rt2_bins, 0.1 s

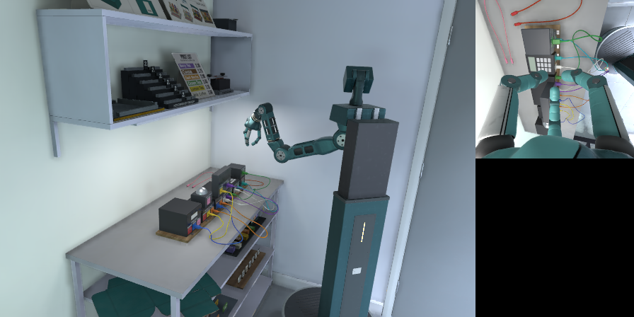R 470 375 1161, 15 11 -98, -92 -35 -18, 28, tips 0 -22 152, 19 11 152, -19 11 153. Base. Camera -1401 976 1671, 92 -26 -30, -26 -96 4

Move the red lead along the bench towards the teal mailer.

0 128 128 128 128 128 128 208 128 128 128 128 128 128 128 128 128 147 128 128
